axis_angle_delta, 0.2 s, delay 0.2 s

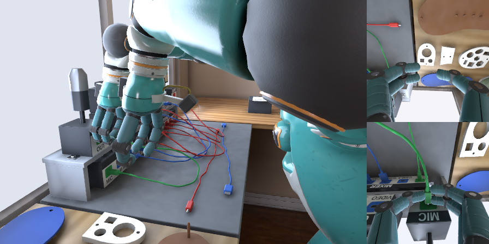R 562 143 131, 19 3 -98, -3 100 2, 7, tips 0 -13 129, 12 12 130, -12 11 131. L 418 297 165, 20 -1 -98, 0 100 -1, 28, tips 0 23 130, 12 -21 130, -12 -22 131. Base. Camera 223 677 346, 27 -92 -27, -96 -27 -1

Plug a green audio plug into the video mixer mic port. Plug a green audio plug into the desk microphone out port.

right position: 1.3 -0.1 -0.2; rotation: 0.35 -0.77 -0.54 0.2; gripper: 0.0; thumb: 0.0 2.0 -1.4; index: 0.0 -1.8 -1.3; middle: 0.0 -1.9 -1.1
left position: 0.1 0.0 0.0; gripper: 2.8; thumb: 0.0 0.0 0.0; index: 0.0 -0.1 0.0; middle: 0.0 0.0 0.0
base: 0.0 0.0 0.0
